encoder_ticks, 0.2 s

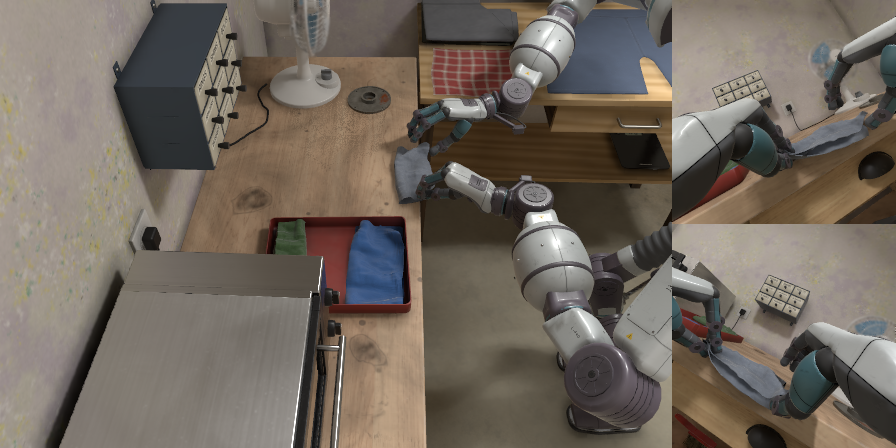R joints 55 73 -69 129 -52 -42 117, 617 -217 855, 67 29 -68, 67 15 73, 58, tips 21 19 153, 30 97 155, 6 97 154. L joints 67 39 -86 124 -45 -67 94, 616 -52 841, 71 -28 -65, -64 13 -76, 0, tips 22 -47 154, 33 -62 155, 6 -61 154. Torso joints 434. Base. Camera 700 985 1855, 9 -67 -74, -100 -9 -4
2674,2873,1258,3512,1455,1575,3379,58,21,19,153,30,97,155,6,97,154,2809,2487,1071,3462,1539,1285,3123,0,22,-47,154,33,-62,155,6,-61,154,434,0,0,2048

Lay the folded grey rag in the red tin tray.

2684,2883,1235,3523,1437,1560,3394,58,21,19,153,30,98,155,6,97,154,2808,2487,1071,3461,1538,1286,3124,0,24,-72,144,29,-46,148,7,-55,151,435,0,0,2048
